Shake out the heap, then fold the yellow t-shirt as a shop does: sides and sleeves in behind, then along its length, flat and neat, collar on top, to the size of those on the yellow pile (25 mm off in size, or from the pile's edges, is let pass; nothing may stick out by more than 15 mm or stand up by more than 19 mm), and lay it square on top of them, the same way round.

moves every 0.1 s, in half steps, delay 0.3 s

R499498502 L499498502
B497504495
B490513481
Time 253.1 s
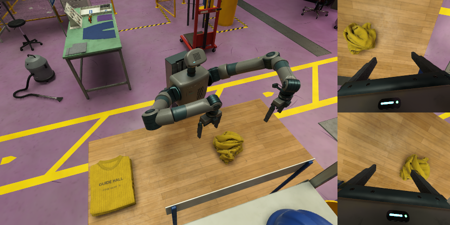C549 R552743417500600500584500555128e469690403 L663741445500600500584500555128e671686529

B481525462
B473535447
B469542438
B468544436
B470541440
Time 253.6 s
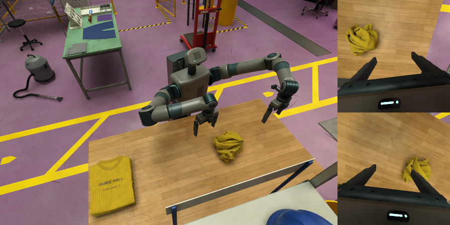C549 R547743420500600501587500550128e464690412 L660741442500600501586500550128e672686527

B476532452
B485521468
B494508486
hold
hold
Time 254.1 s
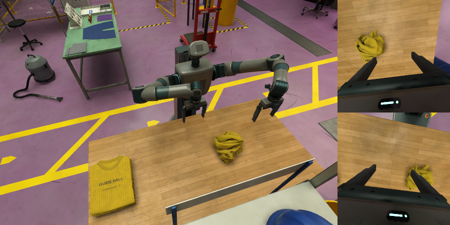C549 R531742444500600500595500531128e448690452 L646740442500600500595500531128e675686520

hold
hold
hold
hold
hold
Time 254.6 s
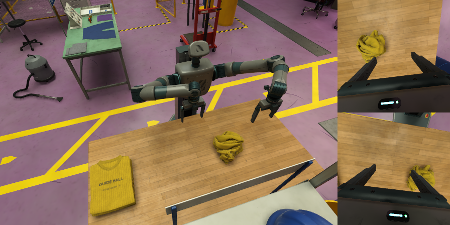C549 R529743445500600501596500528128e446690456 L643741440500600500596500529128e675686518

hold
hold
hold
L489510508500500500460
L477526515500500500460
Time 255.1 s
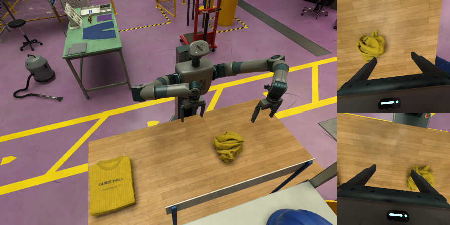C549 R529743445500600500596500529128e446690456 L644741440500600500596500529128e676686519

L458548523500500500460
L443566531500500500482
L434576536
L429582537e505518491
L427582536e502516488
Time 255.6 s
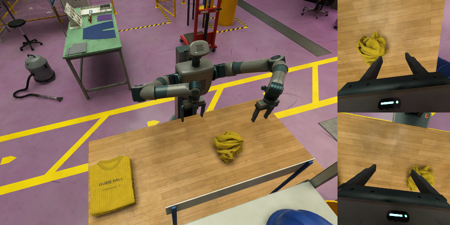C549 R529743445500600500596500529128e446690456 L640745442500600500596500529071e676687519

L426584538e498516483
L426584538e496520478
L428584539e493522474
L428584539e490520472
L428584539
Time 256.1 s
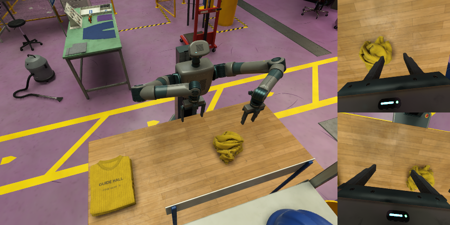C549 R529742445500600500596500529128e446690456 L626761449501600500596499529070e677690517

L428584539
L429582537499498502500
L438570533
L449556528
L468534517
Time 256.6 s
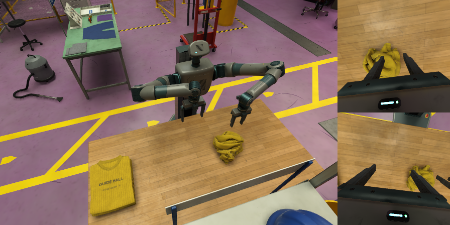C549 R529743445500600500596500529128e446690456 L614776455501600500596499529070e675694512

L483518511
hold
hold
hold
hold
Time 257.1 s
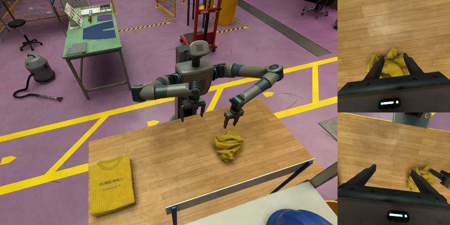C549 R529743445500600500596500529128e446690456 L605787460500600500596500530070e672697507

hold
hold
L501496503
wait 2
L498526504e495510488
L498556504e494522481
L498582504e494540472
L499592502e495550470
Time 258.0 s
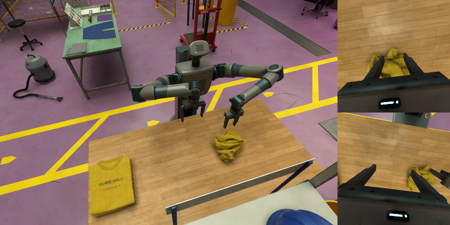C549 R529743445500600500596500529128e446690456 L605787460500600500596500530070e672697507

L499594502
L499588502
L501564503
hold
hold
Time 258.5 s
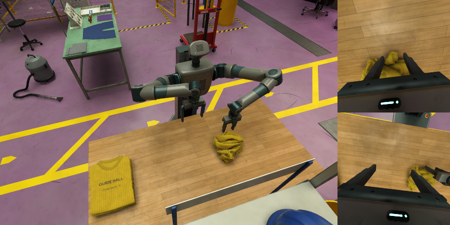C549 R529743445500600500596500529128e446690456 L604801460500600500596500530070e672703503

hold
L499500502
hold
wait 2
L499500502
L501504503
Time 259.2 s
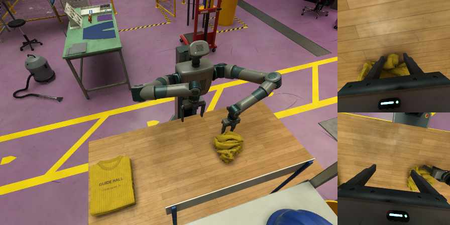C549 R529742445500600500596500529128e446690456 L604809460500600500596500530070e672708501

L501510503
L501514503
L499514502501502498500
L499514502
L499514502
L499516502
L500516500
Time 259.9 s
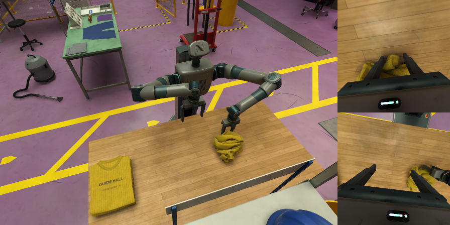C549 R529743445500600500596500529128e446690456 L604811460500600500596500529070e672710500

L501498503
hold
hold
hold
hold
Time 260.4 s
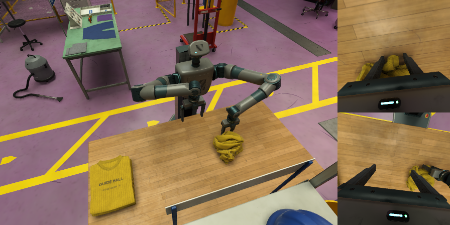C549 R529742446500600500596500529128e446690456 L604813460500600500596500529070e671711499

hold
L501498503500500500486
hold
hold
hold
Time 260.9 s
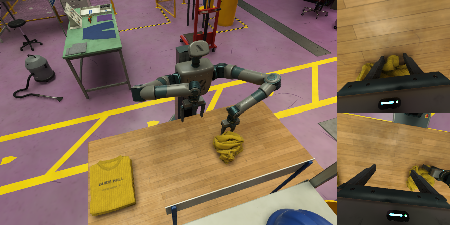C549 R529743445500600500596500529128e446690456 L604812460500600500596499529070e671711499

L500498500500500500486
hold
hold
hold
L499498502498500499490
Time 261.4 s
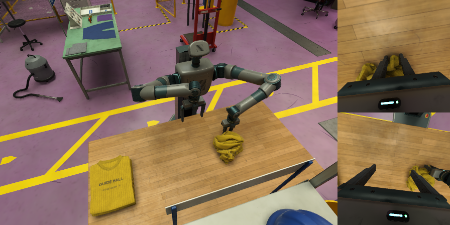C549 R529743445500600500596500529128e446690456 L604812460500600501596500529042e671711499

L499498502498500499490
L501498503500500500495
L501500503
L501500503500500500490
L501500503500500500490
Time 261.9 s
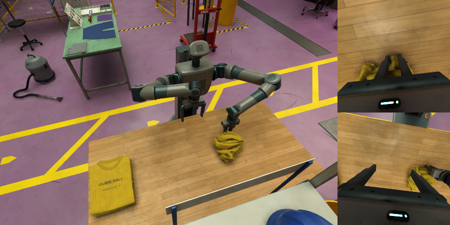C549 R529743445500600500596500529128e446690456 L604812460501600500596499529032e671711499

L499498502500500500496
hold
L499498502500500500493
L501498503500500500493
hold
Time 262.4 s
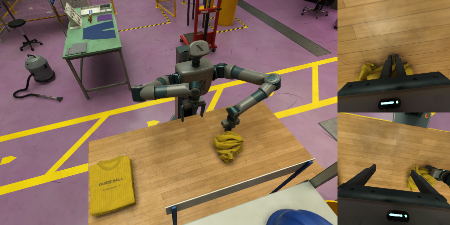C549 R529743445500600500596500529128e446690456 L604812460501600501596499529013e671711499

hold
hold
L499500502498500499490
hold
hold
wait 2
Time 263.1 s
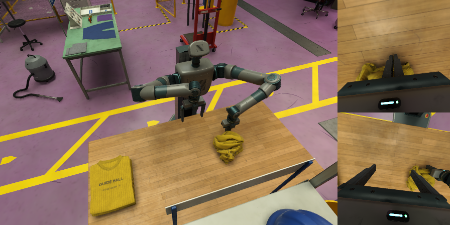C549 R529743445500600500596500529128e446690456 L604812460501600501596499529005e671711499

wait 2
L501496503
R501492503e504496497 L501492503e502496501
R501484503e504488497 L501484503e502488501
R501474503e504478497 L499476502e501480498
R501464503e502468496 L499466502e501470498
R499456502e502458496 L499456502e501460498
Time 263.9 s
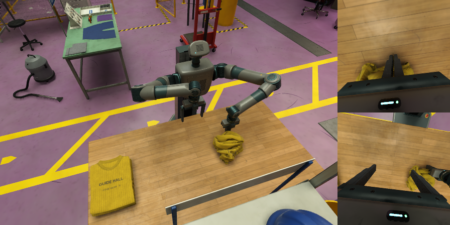C549 R529742445500600500596500529128e446690456 L604812460501600500596499529005e671710499

R499446502e502450496 L500446500e501450498
R499438502e504444497 L500438500e500442500
R501430503e504440500 L499428502e501438503
R501430503e504442500 L501430503e501440503
R500434504e505444498 L501434503e503444504
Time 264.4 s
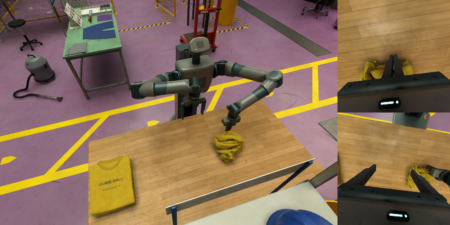C549 R529736445500600500596500529128e446683456 L604806460501600500596499529005e671704499

R500442504e504448497 L501442503e502448501
R499444502e502448496 L499444502e500448500
R499444502e504448497 L499444502e501448498
R499444502e502448496 L499444502e501448498
R501442503e504446497 L499442502e500446500
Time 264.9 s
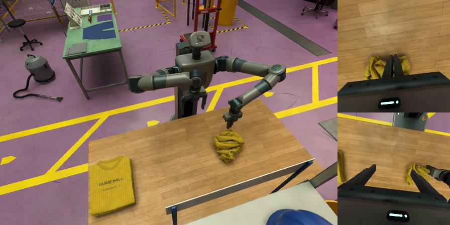C549 R529722446500600500596500529128e446672457 L604792460501600500596499529005e671692500

R501446503e502448496 L501446503e501450498
R501444503e504446497 L501442503e500446500
R501444503e502448496 L501444503e501448498
R501442503e502446496 L499442502e501446498
R500440504e502444496 L499440502e501444498
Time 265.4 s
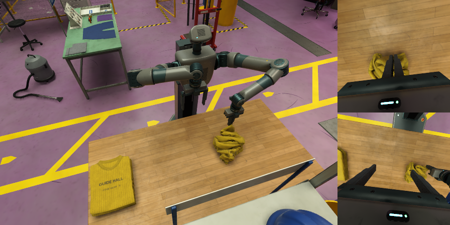C549 R529712445500600500596500529128e446661457 L604782460501600500596499529005e671681500

R498440504e502442496 L499440502e501444498
R498438504e502442496 L499438502e500442500
R499440502e504444497 L501440503e500444500
R501440503e504446497 L501440503e500446500
R501442503e504446497 L501442503e500448500
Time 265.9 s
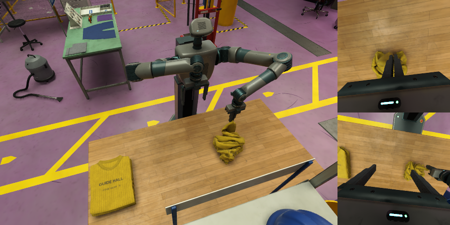C549 R529700445500600500596500529128e446650457 L604770460501600500596499529005e671670500

R501444503e504446497 L501444503e501448498
R501442503e504446497 L499442502e501446498
R501442503e504446497 L499442502e501446498
R501444503e504448497 L499444502e501448498
R500446504e502448496 L499446502e501450498
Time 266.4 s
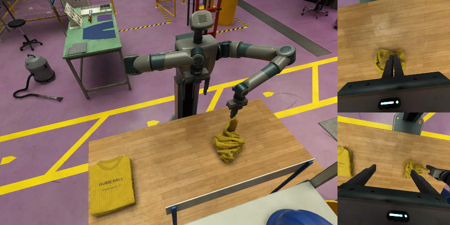C549 R529689445500600500596500529128e446639457 L604759460501600500596499529005e671659500

R500442504e504446497 L501442503e500446500
R501442503e502448496 L501444503e501448498
R501440503e504446497 L501440503e500446500
R501442503e504448497 L501442503e500448500
R499448502e502450496 L499446502e501450498
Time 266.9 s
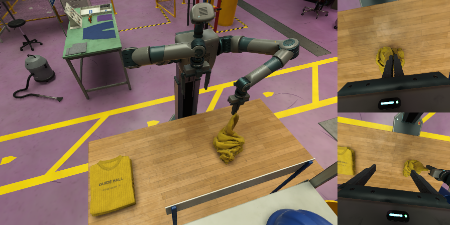C549 R529679445500600500596500529128e446628457 L604749460501600500596499529005e671649500

R498446504e502448496 L499446502e501448498
R498442504e502446496 L499442502e501446498
R500440504e504444497 L499440502e501444498
R501440503e505446496 L501440503e500446500
R501446503e505448496 L501446503e501448498
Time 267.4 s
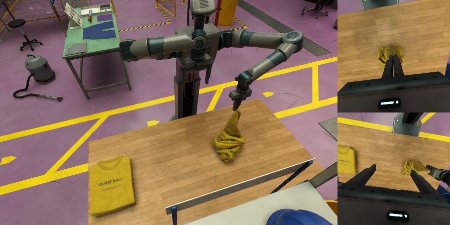C549 R529668445500600500596500529128e446618457 L604738460501600500596499529005e671638500

R501452503e503450495 L501452503e500452496
R501462503e503458495 L501462503e500460496
R501472503e503470495 L498472504e500472496
R500482504 L498482504e501484498
Le501496498
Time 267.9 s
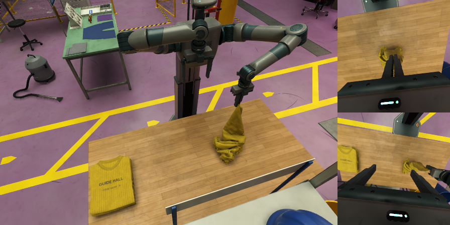C549 R529658445500600500596500529128e446607456 L604728460501600500596499529005e671627500

hold
L501496503
hold
L501496503499500502500
hold
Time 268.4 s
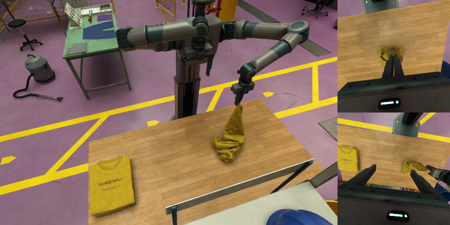C549 R529655445500600500596500529128e446603456 L604725460501600500596499529005e671623499

hold
hold
hold
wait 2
R499498502 L499494502
R497504501501500494500 L500478500497502501500
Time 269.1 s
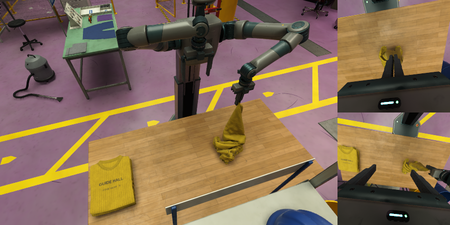C549 R529655445500600500596500529128e446602456 L604725460500600500596500529005e672623499

R493510496504500488500 L500456496493504501500
R486520493507500479500 L500426491487506500500e505454525
R480526490509500471500 L499398488482510500500e507438535
R477530488510500464500 L498380486479512498500e507430542
R473532486510500463500 L498372486479512498500e509432548
R474532484510500463500 L499370484476512499500e510436550
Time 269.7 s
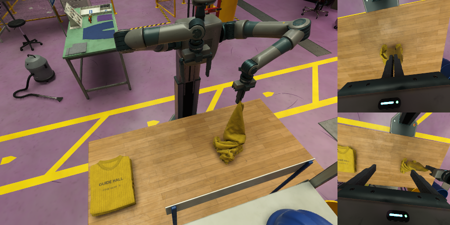C549 R528657444507600503596493529128e442605456 L605718459500600496596501527005e673621501

R477532484510500463500 L500368482478512500500e510440550
R479532484510500463500 L502368483478514500500e509442552
R479532484510500463500 L502368483478514500500
R478530486510500463500 L501368485476514499500
R476530485510500463500 L499368484475512500500
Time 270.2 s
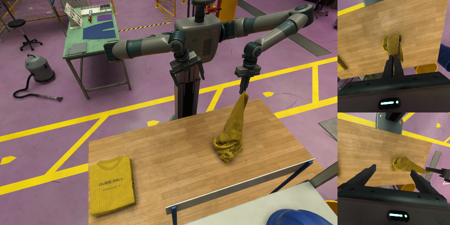C549 R524663441529595509591470527128e426620460 L604696456500598482598503519005e674607511

R476530485510500463500 L501368485475512500500e506458548
R474530484510500463500 L501368485475512500500e505460547
R477528484510500463500 L501366485476514499500e503460547
R475528483510502463500 L501366485476514499500e502466544
R475526483512502464500 L501366485476514499500e500470538
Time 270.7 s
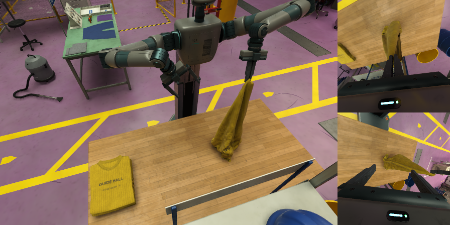C549 R519670438554583517579444524128e412634467 L604669451498594466599506509005e676597521

R474526484512500464500 L500366487478512500500e499472536
R474526484510500463500 L500366487477512501500e499474533
R476528485510500463500 L501366485475512500500e497476532
R474528484510500463500 L501366485475514500500e498478530
R474526484510500464500 L500368487476514499500
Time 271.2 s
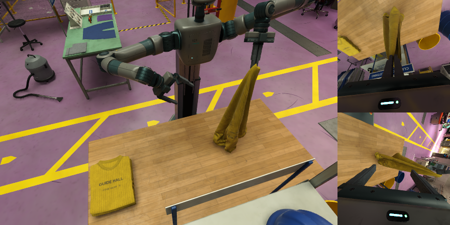C549 R514676434573565523562424519128e404645475 L604643448495588452600506499005e676590530

R476520485509500469500 L501384489478512500500
R481516488508502472500 L500402491482510500500
R485514490508502477500e500536504 L502418492484508501500
R488512494506500480500e501548503 L501426494487506500500
R489510494505500482500e505562498 L502432496487506500500
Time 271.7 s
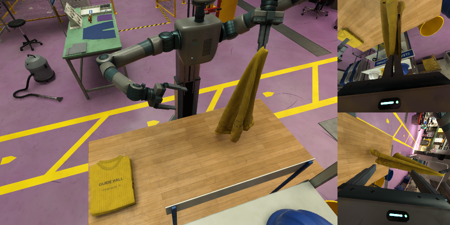C549 R508681430586544526542410513128e399652480 L604619445490580440599505490005e676585536

R488510496504500484500e507570499 L499438497488506501500
R488508496504500484500e509572500 L502442496488506501500
R488510496506500485500e508568502 L502444496489506499500
R488510494507500483500e512576502 L502440496488506501500
R484512492506500480500e517588502 L500426496487506500500
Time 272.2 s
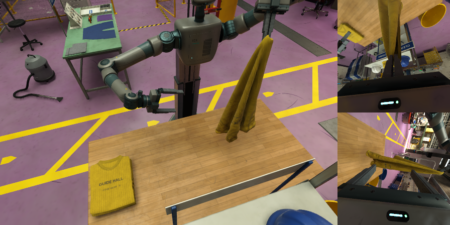C549 R506683428590533528531405510128e399661482 L604607443488575435599504486005e675583538

R480514490508500477500e524604506 L501414494484508501500
R480516492506500476500e529606506 L501410494484508501500
R480516492508500477500e529594506 L501416494484508501500
R485512494505500482500e525572504 L501436498487506500500
R492506498504500488500e518544500 L500462500
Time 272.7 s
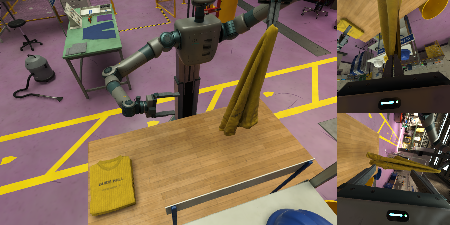C549 R503686426594519529518402506128e401676483 L604592441485569429598502481005e673581539

R497500501e512526499
Re506510497 L503492504
hold
hold
hold
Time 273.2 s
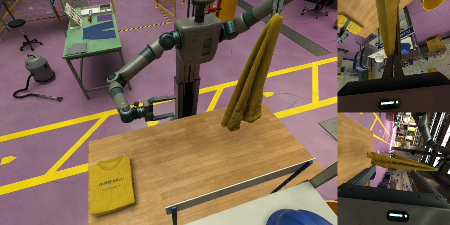C549 R500688425595509529508400503128e404689484 L603583440483564425597501478005e672579540

hold
hold
R503496506 L503498506
hold
hold
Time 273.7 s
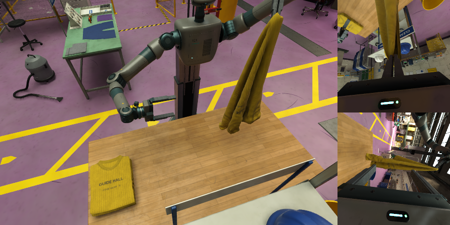C549 R500688425595509529508400502128e404689484 L603583440483564425597501478005e672580540

R502496505
hold
hold
hold
hold
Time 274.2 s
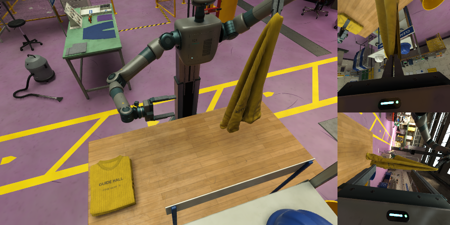C549 R500688425595509529508400502128e404689484 L603583440483564425597501478005e672580540

hold
hold
hold
hold
hold
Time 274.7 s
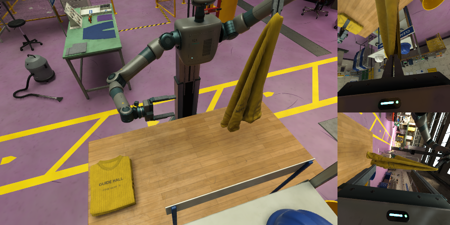C549 R500688425595509529508400502128e404689484 L603583440483564425597501478005e672580540

hold
hold
hold
hold
hold
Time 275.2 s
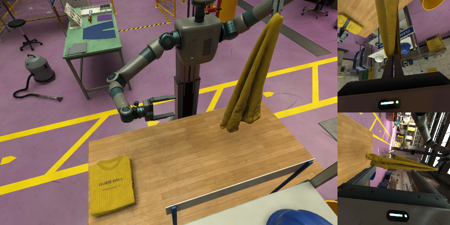C549 R500688425595509529508400502128e404689484 L603583440483564425597501478005e672580540

hold
hold
hold
hold
hold
hold
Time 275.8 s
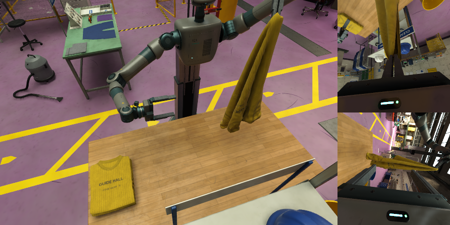C549 R500688425595509529508400502128e404689484 L603583440483564425597501478005e672580540

R504498505506502501500 L502498501503496504500
R508498506512506502500e502512505 L501500494504492509500
R511498506523510503500e501518512 L500504487510484516500
R514498507532512503500e501526516 L500508478514478521500
R515498506538514504500e500524518 L500510475517474524500
R517498507540514505500e495516518 L499510472516474526500
R517498507542514506500e491502518 L499510472516472526500
